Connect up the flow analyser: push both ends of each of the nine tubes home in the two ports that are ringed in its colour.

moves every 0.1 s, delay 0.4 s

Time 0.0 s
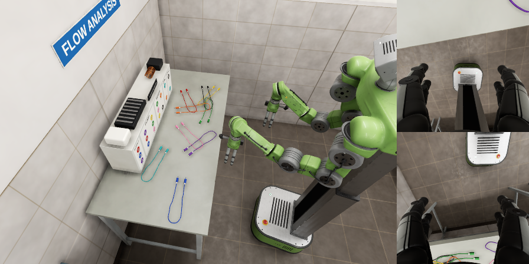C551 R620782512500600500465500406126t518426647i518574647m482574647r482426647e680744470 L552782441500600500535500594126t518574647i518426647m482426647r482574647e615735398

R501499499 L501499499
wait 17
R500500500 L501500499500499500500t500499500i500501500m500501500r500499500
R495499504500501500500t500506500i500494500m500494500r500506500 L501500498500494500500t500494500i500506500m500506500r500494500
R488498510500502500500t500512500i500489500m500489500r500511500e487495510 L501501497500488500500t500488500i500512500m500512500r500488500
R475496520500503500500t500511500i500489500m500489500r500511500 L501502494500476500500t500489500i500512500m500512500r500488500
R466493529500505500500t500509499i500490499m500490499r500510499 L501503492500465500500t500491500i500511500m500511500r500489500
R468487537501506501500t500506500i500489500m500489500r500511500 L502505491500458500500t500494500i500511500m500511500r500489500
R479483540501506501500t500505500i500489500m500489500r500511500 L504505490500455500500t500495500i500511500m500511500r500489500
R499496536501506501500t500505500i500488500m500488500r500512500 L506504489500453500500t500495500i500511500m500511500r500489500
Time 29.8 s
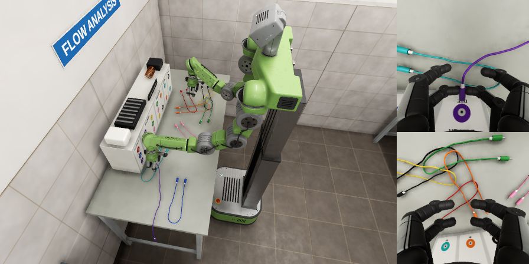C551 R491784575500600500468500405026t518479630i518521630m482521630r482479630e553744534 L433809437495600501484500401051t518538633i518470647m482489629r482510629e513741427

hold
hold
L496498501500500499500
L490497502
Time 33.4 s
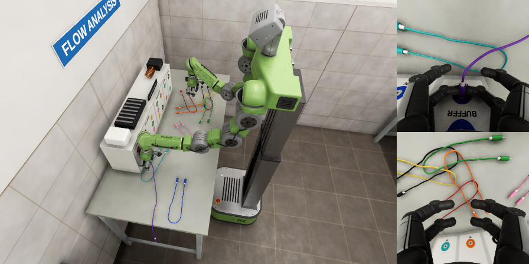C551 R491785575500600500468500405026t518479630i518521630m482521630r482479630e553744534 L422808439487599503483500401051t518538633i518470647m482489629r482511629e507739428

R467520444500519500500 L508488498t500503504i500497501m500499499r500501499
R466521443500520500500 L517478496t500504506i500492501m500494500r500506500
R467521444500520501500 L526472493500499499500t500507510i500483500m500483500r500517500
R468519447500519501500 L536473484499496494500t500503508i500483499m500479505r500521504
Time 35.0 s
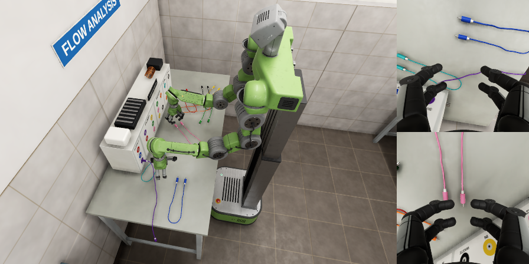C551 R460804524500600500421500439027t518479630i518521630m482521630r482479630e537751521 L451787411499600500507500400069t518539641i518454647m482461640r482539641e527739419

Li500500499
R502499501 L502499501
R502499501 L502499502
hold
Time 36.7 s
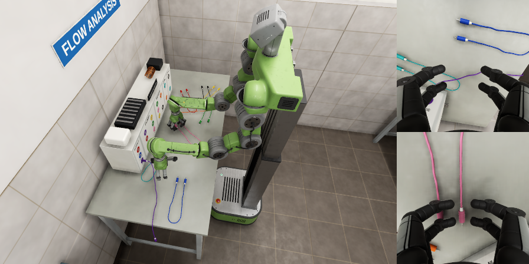C551 R463819518501600500422501438027t518479630i518521630m482521630r482479630e540753519 L452787411500600500507500400063t518540641i518460641m482461640r482539641e527739419

R498503498
hold
hold
hold
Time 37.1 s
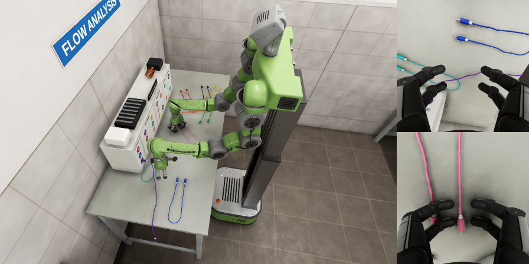C551 R463822518501600500422501438027t518479630i518521630m482521630r482479630e540754519 L452787411500600500507500400063t518540641i518460641m482461640r482539641e527739419

hold
Rt500504501i500498501m500498501r500502501
Rt500506500i500496500m500496500r500505500
Ri500495500
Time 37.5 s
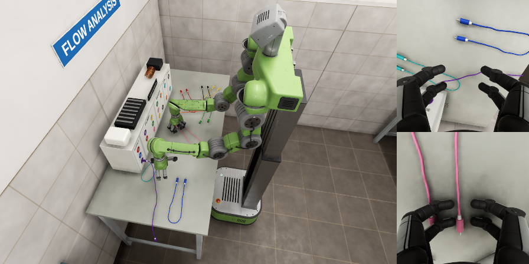C551 R462822518500600500422500438026t518479630i518521630m482521630r482479630e539753519 L452787411500600500507500400063t518540641i518460641m482461640r482539641e527739419

Rt500504500i500495500m500495500r500505500
Ri500495500m500496500r500505500
Rt500502500i500496500m500496500
Rt500502500i500496500m500496500r500505500
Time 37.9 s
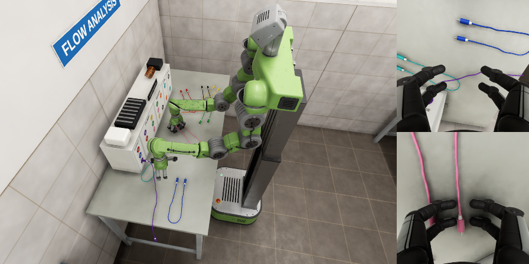C551 R462822518500600500422500438018t518484630i518518630m482518630r482483630e539753519 L452787411500600500507500400063t518540641i518460641m482461640r482539641e527739419

Rt500503500i500496500m500500501r500500501
Rt500503500i500496500r500499500
Rt500504500i500496500
Rt500504500i500496500
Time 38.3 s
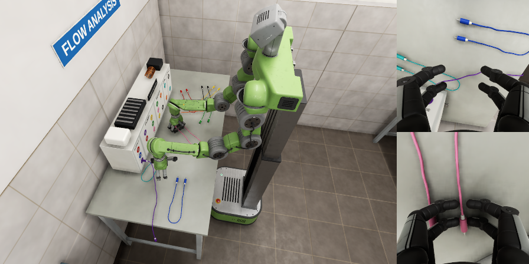C551 R462822518500600500422500438010t518487630i518513630m482514630r482487630e539753519 L452787411500600500507500400063t518540641i518460641m482461640r482539641e527739419

Rt500504500i500496500
Rt500504500i500495500
Rt500504500i500495500
Rt500499500i500499500m500499500
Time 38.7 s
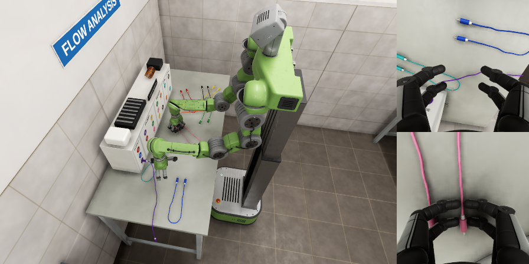C551 R462822518500600500422500438002t518491630i518508630m482514630r482486630e539753519 L452787411500600500507500400063t518540641i518460641m482461640r482539641e527739419

Rt500510492i500483488m500483489r500517490
Rt500520482i500470472m500469475r500530476
Rt500526475i500464460m500464464r500536465
Rt500525477i500466462m500466467
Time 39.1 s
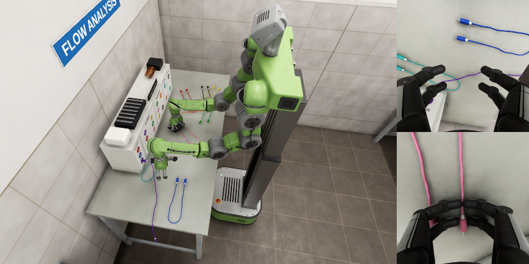C551 R462822518500600500422500438000t518492631i518507631m482514631r482486630e539753519 L452787411500600500507500400063t518540641i518460641m482461640r482539641e527739419

R501499500t500523480i500468466m500466469r500535469
Ri500467466m500465469r500535469
Rt500523480
Ri500466465m500465468
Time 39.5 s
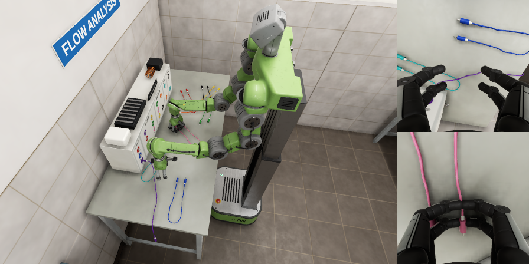C551 R462822518501600500422501438000t518495627i518503628m482511628r482489628e539753519 L452787411500600500507500400063t518540641i518460641m482461640r482539641e527739419

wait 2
Rt500523479
R500499501
hold
Rt501524479
R501500500
Ri500466464
Ri500466463
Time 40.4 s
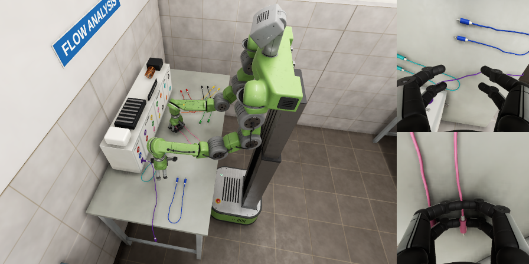C551 R462822518501600500422501438000t517495628i518504628m482511628r482489628e539753519 L452787411500600500507500400063t518540641i518460641m482461640r482539641e527739419

R501496500 L502499500t500496495i500506492m500506492r500494492
R501490500 L504499499t500489490i500511490m500511490r500489490
R501478499500498501500 L505499499500499500500t500489491i500512492m500511492r500489492
R500464498500494501500 Li500511496m500510496r500490496
R499454495501487500500 L502499500t500496498i500506499m500506499
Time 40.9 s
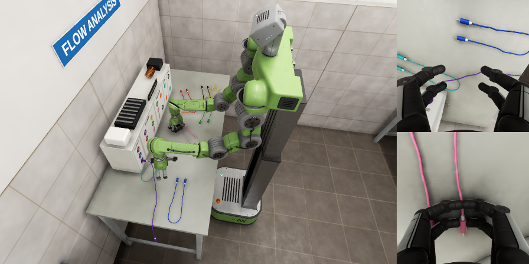C551 R462822518501600500422501438000t518496629i518504629m482511628r482489628e539753519 L452787411500600500507500400063t518540640i518460640m482461640r482539640e527739419

R497448491501479500500 Li500506500m500505500r500494500
R493451483501474501500 Lt500497500i500504500m500504500r500496500
R487458475501473501500 Lt500494500
R483480470501473501500 Lt500492498i500508496m500508496r500492496
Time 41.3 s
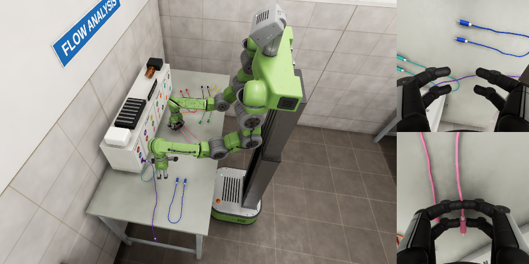C551 R462811517499600500425500434000t519496628i518504629m482511628r482489628e539752519 L453787410500600500508500400037t518528631i518474631m482474631r482526631e528739419

R480509470501473501500 Lt500499500i500500499m500501500r500499500
R477531477501476501500 Lt500499499i500505498m500505498r500495498
R473536488500483502500 Lt500501501i500497502m500497502r500503502
R475531497499490502500 Lr500503501
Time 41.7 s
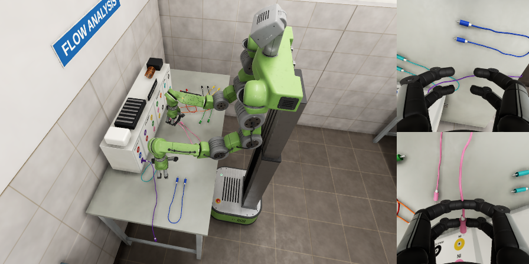C551 R458793509497600501454500411000t519496628i518504629m482511628r482489628e533747515 L453787410500600500508500400027t518523631i518479631m482479630r482521631e528739419

R482521502
R491510503
R498503502 Li500499500
R501500501
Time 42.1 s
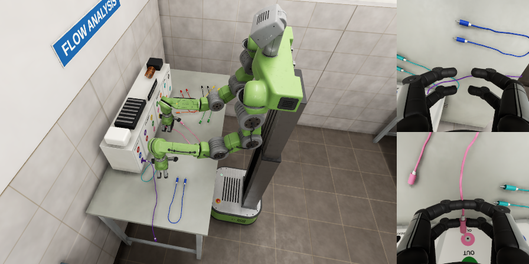C551 R447805501496600502482501402000t519496628i518504629m482511628r482489628e525744512 L453787410500600500508500400023t518521630i518482630m482481630r482518630e528739419

hold
hold
hold
hold
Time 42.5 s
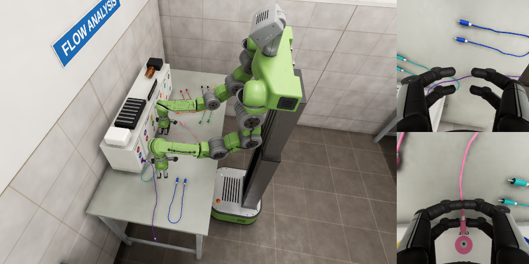C551 R443809501495600501484500401000t519496628i518504629m482511628r482489628e523743512 L453787410500600500508500400025t518521630i518479631m482479631r482521630e528739419

L500500501
hold
hold
hold
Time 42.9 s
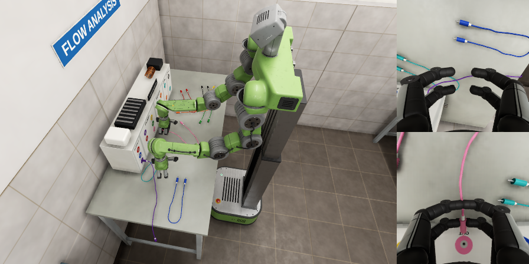C551 R443809501495600501484500401000t519496628i518504629m482511628r482489628e523743512 L453787410500600500508500400026t518521630i518479631m482479631r482521630e528739419

R495498501500500499500
R489497502500500497500
R487497503
R490499503
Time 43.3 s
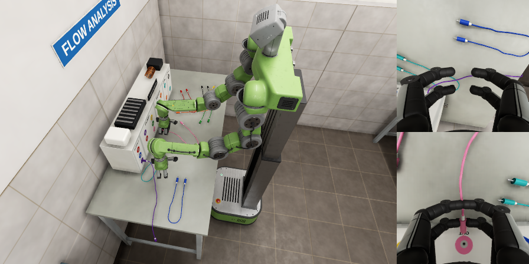C551 R443809501495600501484500401000t519496628i518504629m482511628r482489628e523743512 L452787410500600500508500400026t518521630i518479631m482479631r482521630e528739419

R494499502
R496498501
R497498501500500502500
R496498502500500505500
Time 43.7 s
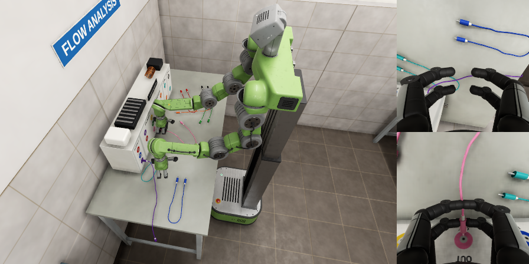C551 R438808502498600501483501401000t519496628i518504629m482511628r482489628e516738512 L452787410500600500508500400026t518521630i518479631m482479631r482521630e528740419

R495498502501500507500r500535468
R492496502501500508500
R488495503501500506500
R485494503501500505500
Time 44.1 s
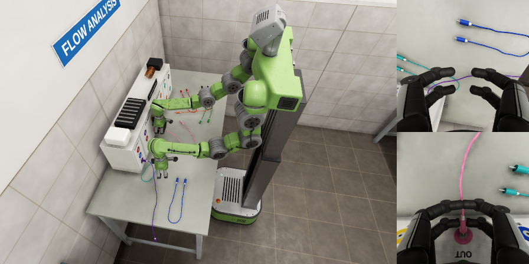C551 R437808502495600501483500401000t519496628i518504629m482511628r482489628e516737512 L453787410500600500508500400026t518521630i518479631m482479631r482521630e528740419

R485494503
R485493503
R485493504500499502500
hold
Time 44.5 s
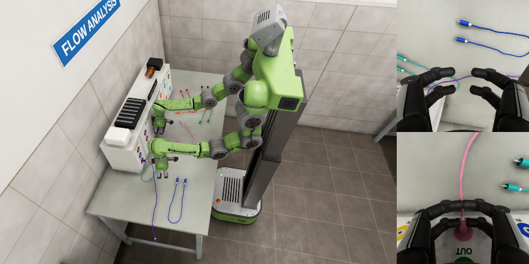C551 R435809503489599502483500401000t519496628i518504629m482511628r482489628e517739512 L453787410500600500508500400026t518521630i518479631m482479631r482521630e528739419

Rm500464467
hold
hold
R494495502
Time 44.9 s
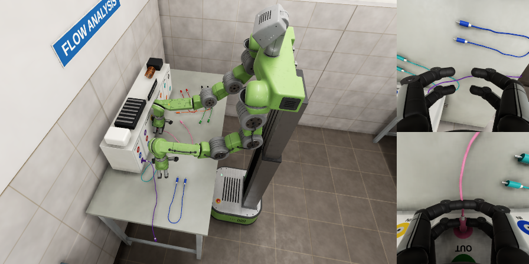C551 R433808503488599502484500401000t519496628i518504629m482511628r482489628e516738512 L453787410500600500507500400026t518521630i518479631m482479631r482521630e527739419

R498496501
R501496501500500499500m500464466
R504497500500500498500
R504497500500500498500
hold
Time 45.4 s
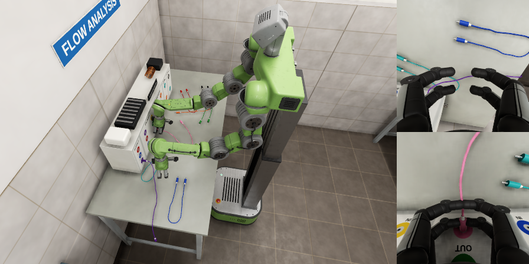C551 R433808503487599502484500401000t519496628i518504629m482511629r482489629e517739512 L453787410500600500508500400026t518521630i518479631m482479631r482521630e527739419

hold
hold
R503498500500500501500m500465467
R502498500500500502500t500515487i500474476m500472478r500528478
